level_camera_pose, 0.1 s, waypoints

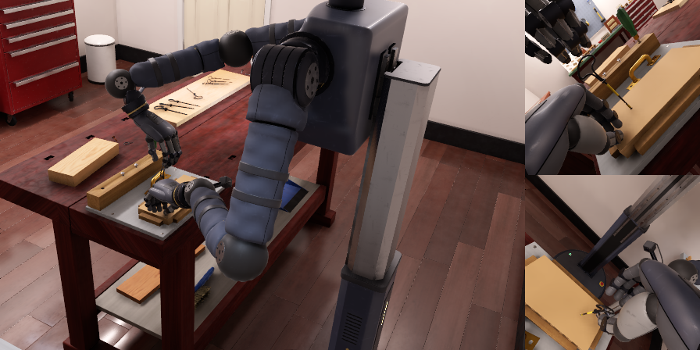R -214 689 1255, 0 100 0, 96 0 -28, 29, tips 15 25 124, 21 69 125, 4 69 125, -12 69 122, -27 71 110. L -201 810 1197, -26 92 28, 63 38 -68, 1, tips 15 -39 125, 21 -55 126, 4 -55 125, -12 -56 122, -28 -58 109. Base. Camera 848, 4 50 87, 100 -7 0
R447672564500600500596500472029t500500500i500500500m500500500r500500500l500500500 L450703549474592528563538432001t500500500i500500500m500500500r500500500l500500500 B500500500

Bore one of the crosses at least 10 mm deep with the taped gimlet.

R447675564500600500596500472030 L450705549475593527563537432018t500518502
